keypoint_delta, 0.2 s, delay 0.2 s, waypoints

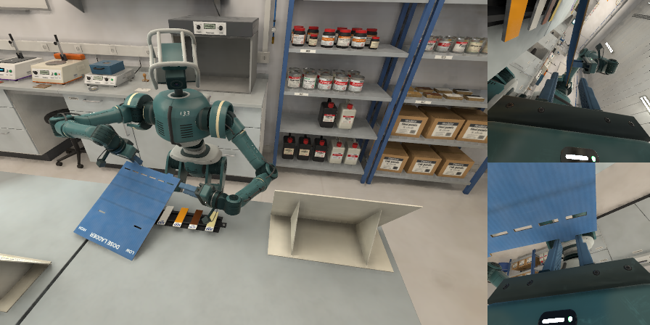R -451 591 860, 18 85 50, -92 -3 39, 27. L -222 630 727, -92 -4 38, -13 -91 -40, 40. Base. Camera 751, 1 57 82, 100 -2 0

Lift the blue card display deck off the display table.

R500500500475499510524501489 L482499506502512506498486494 B500500500
